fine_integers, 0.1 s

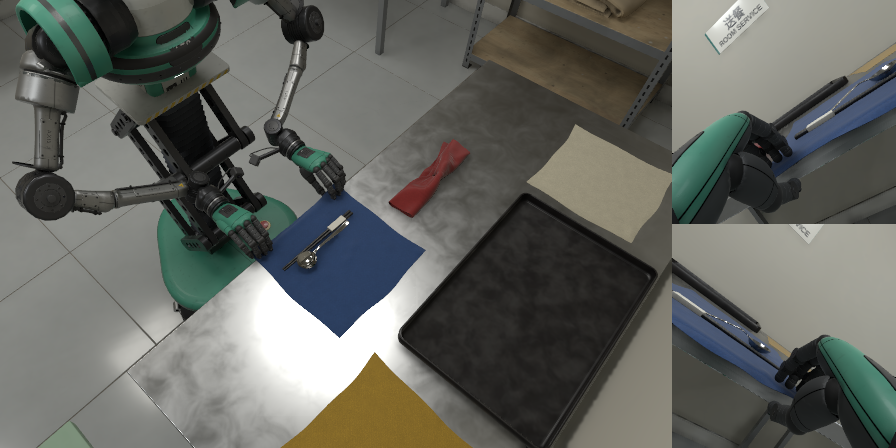R 445 -117 -1, 71 0 -70, 70 1 71, 23, tips 15 28 125, 21 66 125, 4 66 125, -13 66 122, -28 69 110. L 448 109 -3, 70 -2 -71, -71 -2 -70, 28, tips 15 -26 124, 21 -68 126, 4 -70 126, -12 -67 122, -28 -69 109. Base. Camera 1022 -481 1042, -39 42 -82, 73 68 0
44546,-11678,-147,17501,17572,7292,2281,1488,2788,12466,2123,6569,12532,397,6571,12478,-1254,6639,12170,-2770,6851,10955,44845,10927,-322,-17840,17587,-7500,2769,1535,-2643,12433,2089,-6849,12561,372,-6975,12564,-1238,-6731,12162,-2793,-6946,10943,0,0,0

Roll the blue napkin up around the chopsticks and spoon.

44534,-11711,-351,17541,17608,7256,2125,1503,2780,12468,2125,6462,12516,397,6271,12478,-1252,6658,12166,-2764,6871,10956,44717,10898,-363,-17774,17523,-7592,1883,1531,-3009,12327,2089,-6460,12506,372,-6634,12509,-1239,-6464,12162,-2743,-6688,10943,12,-7,0
